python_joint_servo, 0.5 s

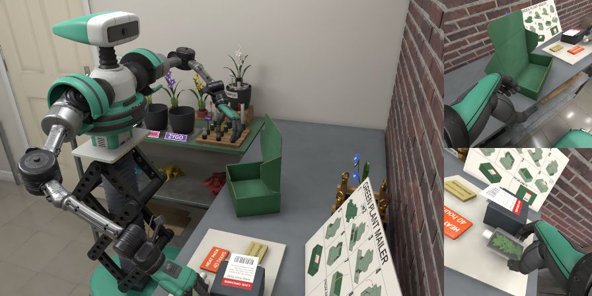R joints 44 70 -53 65 100 -36 -18, 545 -524 901, 8 13 -99, 100 -1 8, 50, tips 15 13 124, 23 78 125, 6 78 126, -10 42 57, -22 42 51. L joints 82 86 -93 132 73 -35 46, 397 171 1015, -7 -42 -90, -97 23 -3, 51, tips 15 -14 125, 21 -80 126, 4 -80 125, -12 -81 121, -28 -83 110. Torso joints 331. Base. Camera 869 -1102 1650, -32 83 -45, 94 34 -4
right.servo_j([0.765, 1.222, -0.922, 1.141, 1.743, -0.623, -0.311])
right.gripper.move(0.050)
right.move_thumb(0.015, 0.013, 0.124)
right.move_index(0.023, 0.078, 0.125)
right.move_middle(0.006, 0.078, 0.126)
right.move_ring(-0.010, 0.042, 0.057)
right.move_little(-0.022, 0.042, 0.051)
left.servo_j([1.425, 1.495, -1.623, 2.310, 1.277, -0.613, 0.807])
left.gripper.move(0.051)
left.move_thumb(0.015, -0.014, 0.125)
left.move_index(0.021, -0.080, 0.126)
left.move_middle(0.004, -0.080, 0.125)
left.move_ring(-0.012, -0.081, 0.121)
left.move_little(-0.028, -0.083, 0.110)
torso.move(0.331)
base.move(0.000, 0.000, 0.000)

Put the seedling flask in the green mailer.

right.servo_j([0.750, 1.369, -0.947, 1.450, 1.603, -0.594, -0.034])
right.gripper.move(0.035)
right.move_thumb(0.015, 0.026, 0.123)
right.move_index(0.023, 0.073, 0.124)
right.move_middle(0.006, 0.072, 0.125)
right.move_ring(-0.010, 0.042, 0.056)
right.move_little(-0.022, 0.041, 0.051)
left.servo_j([1.425, 1.495, -1.623, 2.309, 1.280, -0.613, 0.804])
left.move_little(-0.028, -0.083, 0.109)
